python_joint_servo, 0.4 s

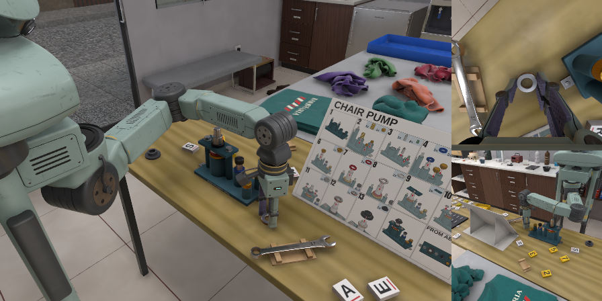R joints -28 94 81 121 82 96 122, 569 -224 19, 0 0 -100, 58 81 0, 37. Torso joints 577. Base. Camera 83 -575 598, 58 61 -54, 71 -70 -2
arm.servo_j([-0.484, 1.635, 1.412, 2.114, 1.434, 1.670, 2.121])
arm.gripper.move(0.037)
torso.move(0.577)
base.move(0.000, 0.000, 0.000)

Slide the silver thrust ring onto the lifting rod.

arm.servo_j([-0.484, 1.638, 1.406, 2.112, 1.428, 1.674, 2.121])
arm.gripper.move(0.027)
